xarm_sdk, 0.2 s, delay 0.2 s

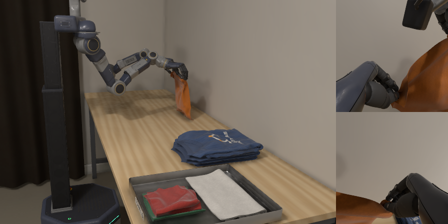R 661 -152 274, 45 -28 -85, 72 -44 53, 0, tips 17 37 126, 21 55 127, 3 50 127, -13 47 121, -28 49 109. L 666 86 274, 46 -19 -87, -80 33 -50, 0, tips 15 -36 125, 21 -49 125, 5 -47 124, -13 -47 122, -28 -49 109. Base. Camera -30 -1883 577, 31 91 -27, 95 -31 2
right.set_servo_cartesian([661.3, -152.3, 274.0, 148.0, 0.1, 58.4])
right.set_gripper_position(2)
right.move_thumb(16.6, 37.3, 125.9)
right.move_index(21.0, 54.7, 126.6)
right.move_middle(3.4, 50.4, 127.0)
right.move_ring(-13.0, 47.2, 121.5)
right.move_little(-27.9, 49.1, 109.4)
left.set_servo_cartesian([666.2, 85.6, 274.2, -150.0, 0.0, -112.4])
left.set_gripper_position(0)
left.move_thumb(14.9, -35.8, 124.9)
left.move_index(20.6, -49.3, 125.2)
left.move_middle(4.6, -47.0, 124.2)
left.move_ring(-12.8, -47.2, 121.7)
left.move_little(-27.9, -48.7, 109.4)
base.move(0.0, 0.0, 0.0)

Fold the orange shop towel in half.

right.set_servo_cartesian([616.8, -152.1, 231.3, 147.6, 0.3, 56.6])
right.set_gripper_position(0)
right.move_thumb(16.3, 54.9, 120.0)
right.move_index(20.6, 45.3, 123.6)
right.move_middle(4.3, 43.6, 123.4)
right.move_ring(-12.9, 47.4, 121.7)
right.move_little(-27.8, 49.8, 109.4)
left.set_servo_cartesian([622.0, 86.5, 231.0, -151.4, 0.1, -112.3])
left.move_thumb(15.8, -49.9, 120.2)
left.move_index(20.4, -42.2, 122.5)
left.move_middle(4.7, -46.0, 124.0)
left.move_ring(-12.8, -47.4, 121.7)
left.move_little(-27.9, -49.5, 109.5)
base.move(0.1, -0.1, 0.0)
